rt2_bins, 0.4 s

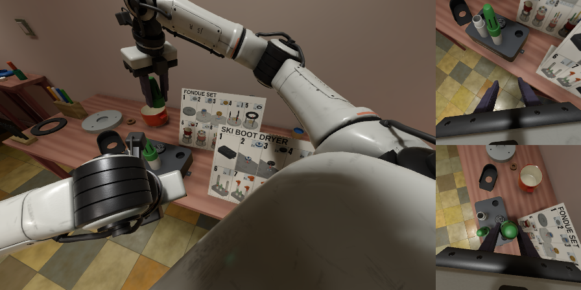R 612 -210 303, 32 4 -95, 11 -99 -1, 45. L 359 -63 172, 39 -15 -91, -35 -94 0, 54. Base. Head -42 45. Camera 130 -55 547, 52 -47 -71, -67 -74 0

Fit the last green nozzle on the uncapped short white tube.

0 139 197 103 128 127 157 195 128 128 128 128 128 128 148 128 128 128 128 128
